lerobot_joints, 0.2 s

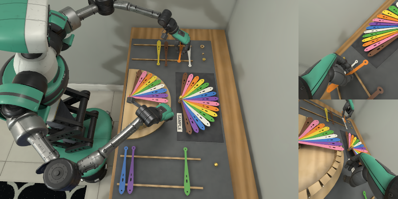R joints 94 51 -79 96 89 -59 -7, 583 -136 894, -1 0 -100, 64 76 -1, 21, tips 15 29 125, 24 65 126, 6 65 126, -10 41 66, -21 39 59. L joints 102 50 -89 74 80 -54 16, 695 284 893, 1 0 -100, -98 19 -1, 7, tips 15 -33 125, 24 -55 126, 7 -55 126, -10 -41 61, -22 -40 55. Torso joints 177. Base. Camera 557 -574 1768, -3 52 -85, 100 4 -1
{"right_j1.pos": 93.7, "right_j2.pos": 51.3, "right_j3.pos": -78.9, "right_j4.pos": 96.2, "right_j5.pos": 89.4, "right_j6.pos": -58.7, "right_j7.pos": -6.7, "right_grip.pos": 21, "right_thumb_x.pos": 14.6, "right_thumb_y.pos": 29.1, "right_thumb_z.pos": 124.5, "right_index_x.pos": 24.0, "right_index_y.pos": 64.8, "right_index_z.pos": 125.7, "right_middle_x.pos": 6.1, "right_middle_y.pos": 64.5, "right_middle_z.pos": 125.9, "right_ring_x.pos": -10.1, "right_ring_y.pos": 40.6, "right_ring_z.pos": 65.6, "right_little_x.pos": -21.3, "right_little_y.pos": 39.1, "right_little_z.pos": 59.3, "left_j1.pos": 101.5, "left_j2.pos": 49.7, "left_j3.pos": -89.5, "left_j4.pos": 73.7, "left_j5.pos": 79.7, "left_j6.pos": -53.5, "left_j7.pos": 16.0, "left_grip.pos": 7, "left_thumb_x.pos": 14.9, "left_thumb_y.pos": -32.7, "left_thumb_z.pos": 125.0, "left_index_x.pos": 23.8, "left_index_y.pos": -54.5, "left_index_z.pos": 125.5, "left_middle_x.pos": 7.0, "left_middle_y.pos": -55.0, "left_middle_z.pos": 125.8, "left_ring_x.pos": -10.3, "left_ring_y.pos": -40.9, "left_ring_z.pos": 60.9, "left_little_x.pos": -21.7, "left_little_y.pos": -40.5, "left_little_z.pos": 55.4, "t1.pos": 177.5, "forward.pos": 0.0, "left.pos": 0.0, "turn_left.pos": 0.0}

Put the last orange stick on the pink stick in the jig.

{"right_j1.pos": 94.7, "right_j2.pos": 52.7, "right_j3.pos": -79.9, "right_j4.pos": 90.8, "right_j5.pos": 84.4, "right_j6.pos": -58.2, "right_j7.pos": 1.9, "right_grip.pos": 22, "right_thumb_x.pos": 14.8, "right_thumb_y.pos": 29.1, "right_thumb_z.pos": 124.6, "right_index_x.pos": 24.0, "right_index_y.pos": 65.4, "right_index_z.pos": 125.7, "right_middle_x.pos": 6.1, "right_middle_y.pos": 64.6, "right_middle_z.pos": 125.9, "right_ring_x.pos": -10.2, "right_ring_y.pos": 40.7, "right_ring_z.pos": 65.1, "right_little_x.pos": -20.9, "right_little_y.pos": 39.2, "right_little_z.pos": 58.6, "left_j1.pos": 101.3, "left_j2.pos": 51.1, "left_j3.pos": -86.1, "left_j4.pos": 80.5, "left_j5.pos": 87.4, "left_j6.pos": -56.1, "left_j7.pos": 2.7, "left_grip.pos": 0, "left_thumb_x.pos": 15.6, "left_thumb_y.pos": -41.8, "left_thumb_z.pos": 122.6, "left_index_x.pos": 23.1, "left_index_y.pos": -51.3, "left_index_z.pos": 124.5, "left_middle_x.pos": 6.5, "left_middle_y.pos": -51.2, "left_middle_z.pos": 124.2, "left_ring_x.pos": -10.5, "left_ring_y.pos": -41.1, "left_ring_z.pos": 60.6, "left_little_x.pos": -21.3, "left_little_y.pos": -40.5, "left_little_z.pos": 55.5, "t1.pos": 178.7, "forward.pos": -0.1, "left.pos": 0.0, "turn_left.pos": 0.0}
